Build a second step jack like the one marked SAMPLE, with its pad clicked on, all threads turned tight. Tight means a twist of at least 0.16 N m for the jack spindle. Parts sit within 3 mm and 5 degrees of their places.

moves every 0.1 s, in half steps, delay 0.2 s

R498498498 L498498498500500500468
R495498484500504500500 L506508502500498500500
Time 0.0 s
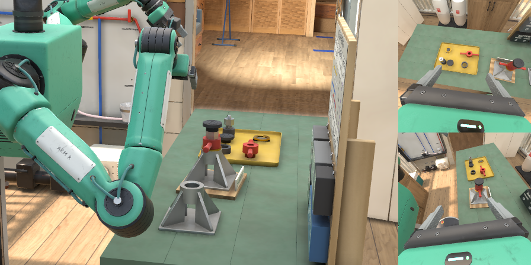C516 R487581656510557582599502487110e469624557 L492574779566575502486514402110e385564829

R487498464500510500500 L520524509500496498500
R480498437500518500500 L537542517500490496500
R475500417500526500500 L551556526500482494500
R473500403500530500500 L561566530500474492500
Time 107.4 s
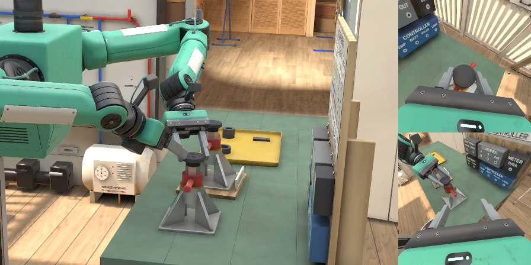C516 R490602587553557563576500436078e378558512 L502624637522564427404499471054e500568767

hold
L498496502500500500536
L498498502
L498500504
L498498506
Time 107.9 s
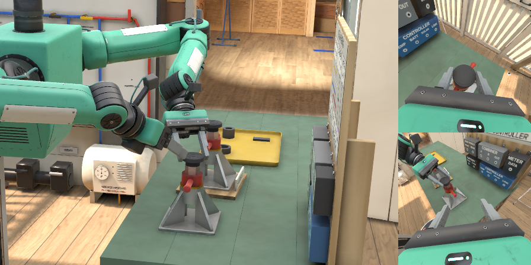C516 R490602587553557563576500436078e378558512 L502624637522564427404499471060e500567767

L493482520e490480514
L487464538e479462533
L478448561e464452559
L473436577e451452578
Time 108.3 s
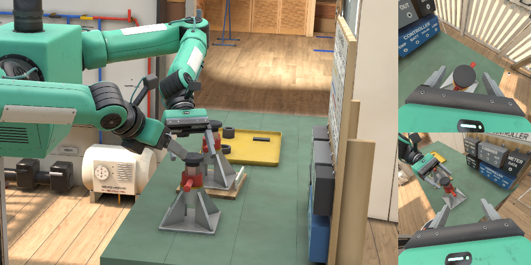C516 R490602587553557563576500436078e378558512 L502623638522564427404499471090e499566769

L471436585e439452586
L471442583e433456584
L476456565e444470566
L483472545e458482547
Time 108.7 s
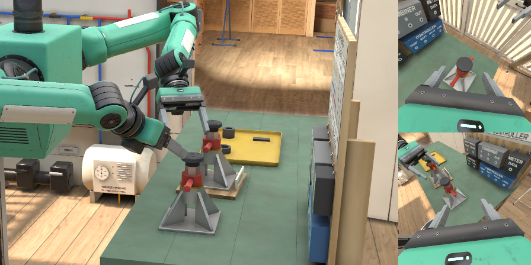C516 R490602587553557563576500436078e378558512 L497611653522564427404500471090e489556784

L491488524e479494523
Le494498508
L498498502
hold
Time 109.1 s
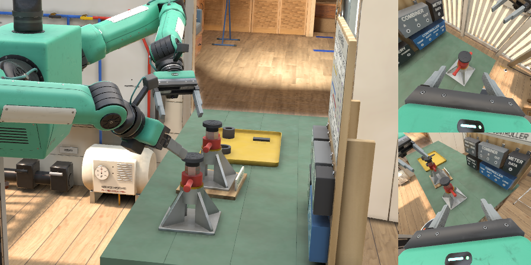C516 R490602587553557563576500436078e378558512 L494604663522564427404500471090e480551795

hold
hold
hold
hold
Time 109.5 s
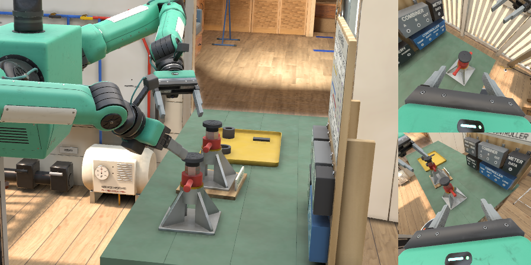C516 R490602587553557563576500436078e378558512 L494604663522564427404500471090e480551795

hold
hold
hold
hold
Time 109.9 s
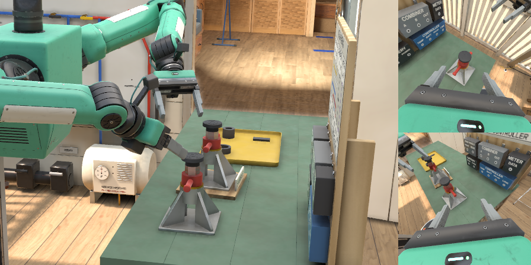C516 R490602587553557563576500436078e378558512 L494604663522565427404500471090e480551795

hold
hold
hold
hold
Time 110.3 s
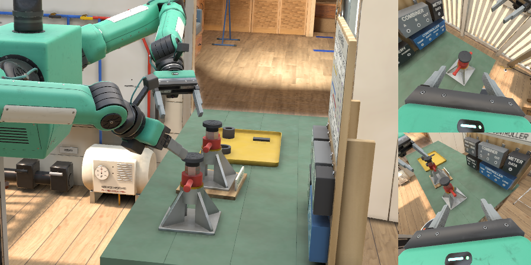C516 R490602587553557563576500436078e378558512 L494604663522565427404500471090e480551795

done
